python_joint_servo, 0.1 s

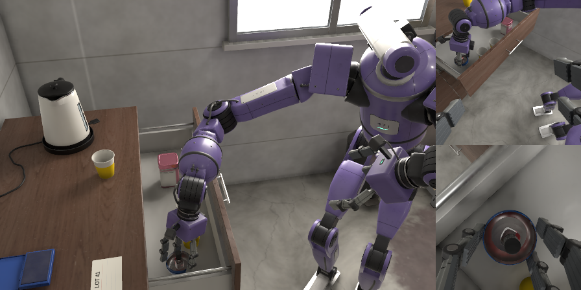R joints 64 65 -31 85 59 -75 -143, 683 -359 84, 25 -4 -97, -17 -99 -1, 73. L joints 86 60 -18 109 -63 89 -17, 510 22 447, -20 -72 -66, -97 4 25, 128. Torso joints 326. Camera 1292 202 1102, -67 -46 -59, -56 83 -1
right.servo_j([1.114, 1.136, -0.549, 1.477, 1.028, -1.310, -2.499])
right.gripper.move(0.073)
left.servo_j([1.508, 1.039, -0.319, 1.899, -1.103, 1.557, -0.291])
left.gripper.move(0.128)
torso.move(0.326)

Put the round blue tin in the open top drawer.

right.servo_j([1.094, 1.100, -0.570, 1.435, 0.992, -1.253, -2.506])
right.gripper.move(0.069)
